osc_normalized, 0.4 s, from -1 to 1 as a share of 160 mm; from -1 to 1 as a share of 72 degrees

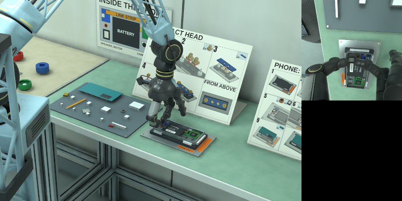R 539 -357 44, -6 2 -100, 95 -31 -6, 14, tips 0 -21 158, 30 111 167, 0 17 160, -30 111 167. Camera -920 -647 975, 85 19 -49, 24 -97 3

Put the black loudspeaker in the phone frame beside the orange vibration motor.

[0.008, -0.004, -0.029, 0.014, 0.011, 0.000, 1.00, 0.000, 0.000, 0.000, 0.000, 0.000, 0.000, 0.000, 0.000, 0.000, 0.000, 0.000, 0.000]
